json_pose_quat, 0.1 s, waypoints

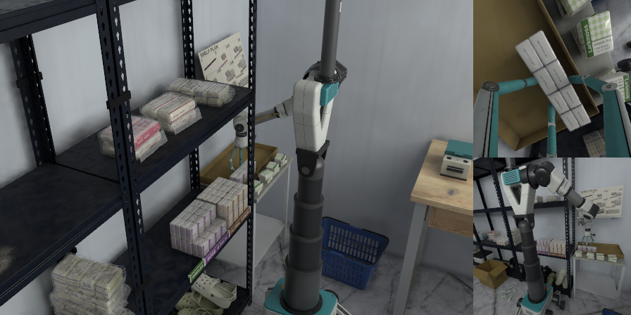R 525 -422 734, 0 0 -100, -51 86 0, 65, tips 0 -37 199, 36 22 201, -33 18 199. Base. Camera -544 1661 2117, 41 -77 -49, -89 -46 0
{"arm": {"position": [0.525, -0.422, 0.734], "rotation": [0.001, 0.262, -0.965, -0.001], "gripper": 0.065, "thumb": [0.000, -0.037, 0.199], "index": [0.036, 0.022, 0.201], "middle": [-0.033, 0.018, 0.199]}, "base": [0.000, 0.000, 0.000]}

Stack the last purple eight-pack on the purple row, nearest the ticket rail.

{"arm": {"position": [0.524, -0.422, 0.759], "rotation": [-0.002, 0.257, -0.966, -0.004], "gripper": 0.050, "thumb": [0.000, -0.026, 0.197], "index": [0.015, 0.006, 0.196], "middle": [-0.022, 0.017, 0.197]}}
